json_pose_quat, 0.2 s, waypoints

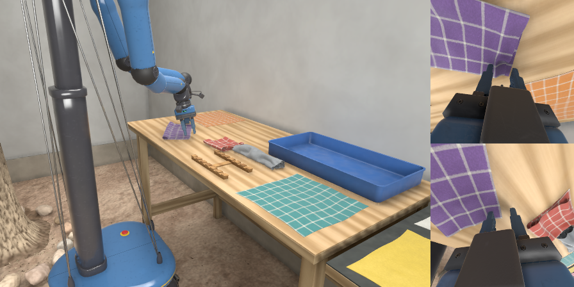R 394 -21 34, 15 -15 -98, 84 -50 21, 34. L 492 192 31, 4 -1 -100, 53 85 1, 38. Base. Camera -301 -1316 478, 52 79 -32, 84 -54 1
{"right": {"position": [0.394, -0.021, 0.034], "rotation": [0.104, 0.867, 0.487, 0.028], "gripper": 0.034}, "left": {"position": [0.492, 0.192, 0.031], "rotation": [0.021, 0.273, 0.962, -0.002], "gripper": 0.038}, "base": [0.000, 0.000, 0.000]}

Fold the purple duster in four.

{"right": {"position": [0.398, -0.023, 0.043], "rotation": [0.105, 0.867, 0.487, 0.028]}, "left": {"position": [0.492, 0.192, 0.041], "rotation": [0.021, 0.272, 0.962, -0.001]}}
